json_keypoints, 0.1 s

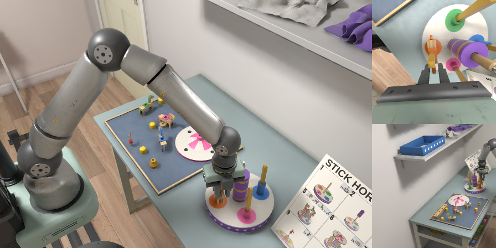R 451 -311 902, 0 0 -100, 92 -38 0, 21. Camera 55 -749 1708, 40 63 -67, 83 -56 -3
{"arm": {"points": [450.7, -311.3, 1021.8, 431.7, -303.4, 901.8, 469.6, -319.2, 901.8]}}

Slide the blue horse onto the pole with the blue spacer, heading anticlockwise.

{"arm": {"points": [450.7, -311.3, 1026.8, 431.7, -303.4, 906.8, 469.6, -319.2, 906.8]}}
